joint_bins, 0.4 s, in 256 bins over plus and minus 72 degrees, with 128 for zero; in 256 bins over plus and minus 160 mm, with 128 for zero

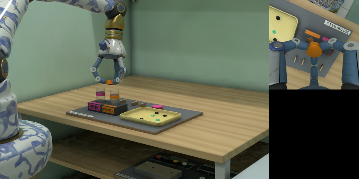R joints -45 52 -53 78 31 84 -99, 530 102 103, -25 -14 -96, -2 99 -14, 29, tips 0 -22 132, 20 11 131, -20 11 131. Torso joints 452. Base. Camera -382 -1025 406, 65 72 -22, 74 -67 -3

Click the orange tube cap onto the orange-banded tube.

133 132 129 121 127 133 128 25 128 128 128 128 128 128 128 128 128 128 128 128 128
